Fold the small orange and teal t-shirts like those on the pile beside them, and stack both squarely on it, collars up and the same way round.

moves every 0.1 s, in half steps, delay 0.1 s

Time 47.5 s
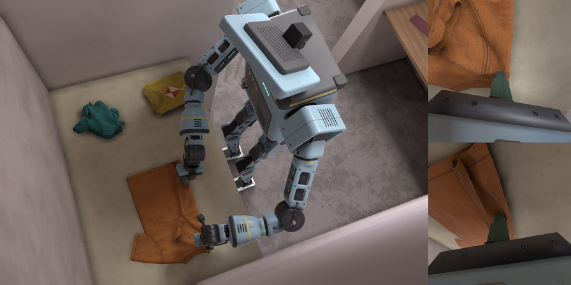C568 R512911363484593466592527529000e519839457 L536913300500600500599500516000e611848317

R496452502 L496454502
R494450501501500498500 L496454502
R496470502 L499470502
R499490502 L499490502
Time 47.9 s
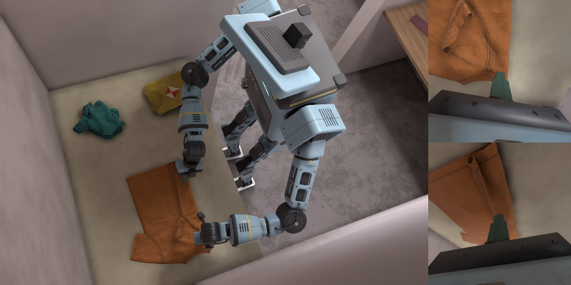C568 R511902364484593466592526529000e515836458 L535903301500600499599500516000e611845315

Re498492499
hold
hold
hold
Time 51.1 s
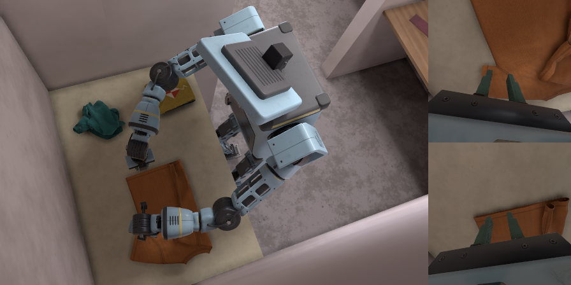C568 R461903373500600500592500539032e480829443 L469903302500600500599500483032e545842311

B524514504
B510506501
hold
hold
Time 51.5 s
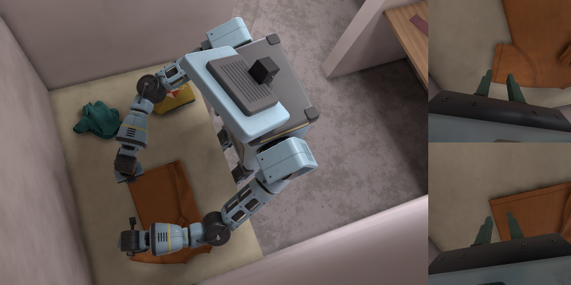C568 R454903363500600500592500540032e475829436 L464903293500600501599500484032e540842305

hold
hold
hold
hold
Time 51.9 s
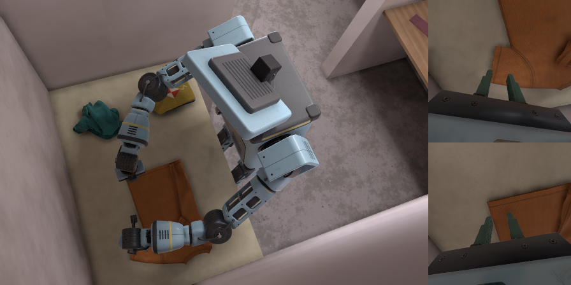C568 R455903364500600500592500540032e475829437 L464903294500600500599500484032e541842305

hold
hold
Le499512512
Le497520523
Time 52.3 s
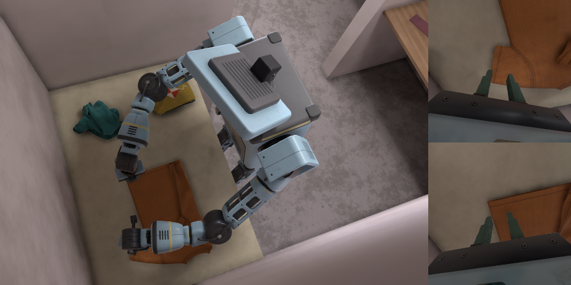C568 R455903364500600500592500540032e475829436 L464903294500600500599500484032e541842305

Le495522526
Le495518526
Le495518526
Le492514527
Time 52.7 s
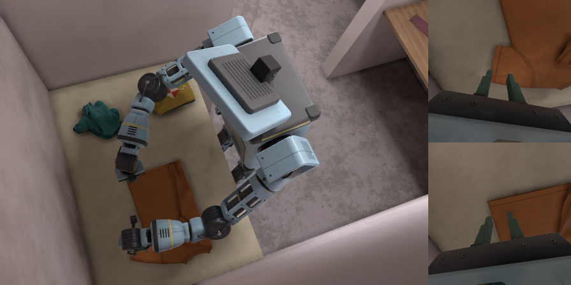C568 R455903364500600500592500540032e475829436 L464903294500600501599500484032e540847311

Le492514527
Le491512528
Le492510527
hold
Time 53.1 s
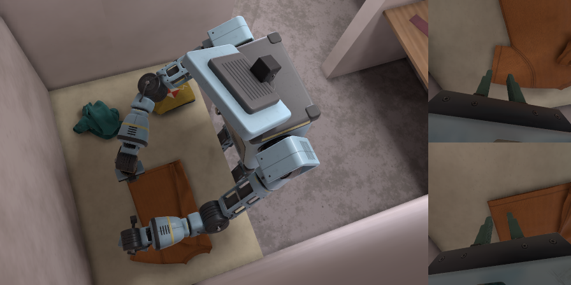C568 R455903364500600500592500540032e475829436 L464903294500600501599500484032e538850317

hold
R499516502 L500516497
R496532502 L500532497
R495540504 L500538497498498499500
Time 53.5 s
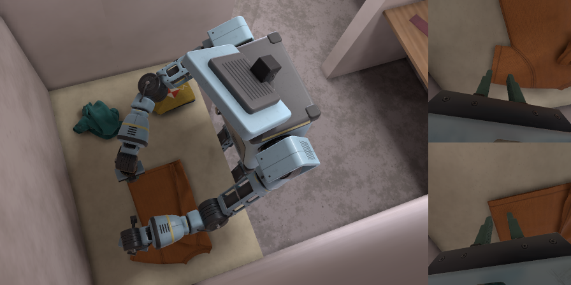C568 R455904364500600500592500540032e476830436 L464904294500600500599500484032e538850318

R494536501 L501534496
R496536502 L501534496
R495534504 L501534496
R496522502 L500522497
